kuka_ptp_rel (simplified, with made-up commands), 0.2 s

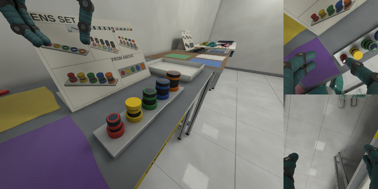R joints 82 83 -38 115 104 -108 -35, 412 -295 255, 1 0 -100, 0 100 0, 126, tips 0 -75 146, 12 74 147, -12 74 147. L joints 123 92 -93 136 -71 80 8, 337 244 208, 0 -1 -100, 53 -85 1, 59, tips 0 39 146, 12 -37 147, -12 -37 147. Torso joints 448. Base. Head 20 32. Camera 189 31 210, 80 29 -53, 34 -94 0

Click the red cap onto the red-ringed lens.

L: PTP_REL {A1 0.54, A2 4.88, A3 0.51, A4 0.53, A5 1.05, A6 2.05, A7 4.19}
L: GRIP(59.1)
